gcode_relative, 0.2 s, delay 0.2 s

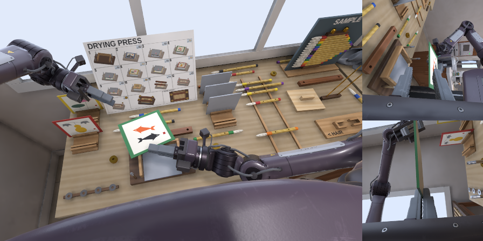R 324 27 981, 36 93 6, -3 8 -100, 2. L 510 143 1001, -46 -83 -31, -37 -15 92, 35. Base. Head -12 59. Camera 123 -14 1456, 50 -10 -86, -20 -98 0

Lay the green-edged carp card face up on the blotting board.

T1 G91 G1 X-15.3 Y-2.4 Z-37.4 A-3.0 B7.8 C-5.6 S0.3
T2 G91 G1 X30.0 Y33.4 Z-12.8 A2.5 B-13.6 C-4.3 S34.5
